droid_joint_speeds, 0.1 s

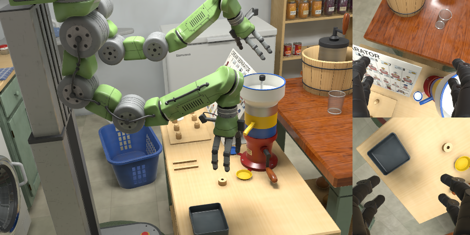R joints 12 -17 63 69 113 154 45, 459 -283 217, -2 -3 -100, 53 84 -3, 97, tips 18 -58 147, 18 55 147, -18 55 147, -18 -55 147. L joints -13 15 64 49 120 123 -110, 680 135 424, 52 19 -83, 29 -96 -3, 126, tips 18 74 147, 18 -74 147, -18 -74 147, -18 74 147. Torso joints 763. Base. Camera 223 -1206 856, 8 88 -46, 99 -13 -7

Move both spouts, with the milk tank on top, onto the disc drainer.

[-0.17, 1.16, -0.70, -0.45, -0.18, 0.11, 1.35, 0.35, 0.000, 0.029, 0.000, 0.000, -0.037, 0.000, 0.000, -0.037, 0.000, 0.000, 0.037, 0.000, 0.19, -1.29, -0.70, 1.64, 0.58, -2.50, 1.25, 0.00, 0.000, 0.000, 0.000, 0.000, 0.000, 0.000, 0.000, 0.000, 0.000, 0.000, 0.000, 0.000, 0.000, 0.000, 0.000, 0.00]
